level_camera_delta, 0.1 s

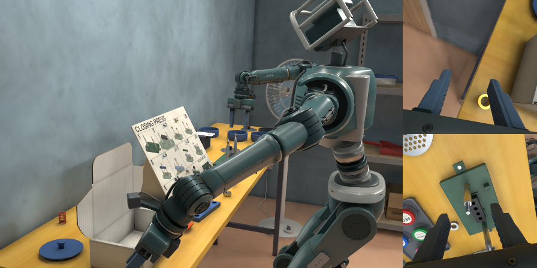R 174 391 1884, -7 99 -13, 88 0 -48, 54. L -133 470 810, -60 80 7, 12 1 99, 49. Base. Camera 544, 1 22 97, 100 -3 0

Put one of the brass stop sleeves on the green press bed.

R500500500 L515508522502496508500 B500500500
